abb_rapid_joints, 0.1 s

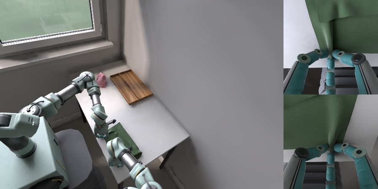R joints 94 30 -105 131 -125 93 13, 351 -103 795, 0 0 -100, -49 -87 0, 14, tips 0 -15 146, 14 9 146, -12 7 147. L joints 89 32 -100 132 -128 100 11, 345 107 795, 0 0 -100, 51 -86 0, 10, tips 0 13 146, 12 -7 146, -10 -6 147. Torso joints 255. Base. Camera 222 -406 1788, 42 53 -73, 85 -52 11
T_ROB_R: MoveAbsJ [93.8,30.2,-105.1,131.0,-124.5,93.2,12.8], vmax, fine, tool0;
T_ROB_R: g_MoveTo 14.0;
T_ROB_R: Set_thumb [0.0,-14.9,146.4];
T_ROB_R: Set_index [14.3,8.8,146.3];
T_ROB_R: Set_middle [-11.7,6.5,146.8];
T_ROB_L: MoveAbsJ [89.3,31.5,-99.9,132.5,-128.5,99.8,11.2], vmax, fine, tool0;
T_ROB_L: g_MoveTo 9.5;
T_ROB_L: Set_thumb [0.0,13.1,146.5];
T_ROB_L: Set_index [11.5,-7.1,146.3];
T_ROB_L: Set_middle [-10.0,-6.1,146.9];
Set_torso [255.1];
Set_base [0.0,0.0,0.0];

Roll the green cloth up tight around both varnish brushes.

T_ROB_R: MoveAbsJ [93.5,29.6,-105.2,130.2,-124.4,93.1,12.6], vmax, fine, tool0;
T_ROB_R: g_MoveTo 5.0;
T_ROB_R: Set_thumb [0.0,-11.2,146.6];
T_ROB_R: Set_index [11.4,6.4,146.4];
T_ROB_R: Set_middle [-6.6,3.5,146.8];
T_ROB_L: MoveAbsJ [89.1,31.1,-100.0,131.8,-128.3,99.8,11.0], vmax, fine, tool0;
T_ROB_L: g_MoveTo 0.0;
T_ROB_L: Set_thumb [0.0,8.1,146.5];
T_ROB_L: Set_index [7.5,-4.1,146.3];
T_ROB_L: Set_middle [-5.0,-3.1,146.0];
Set_base [0.0,-0.1,0.0];
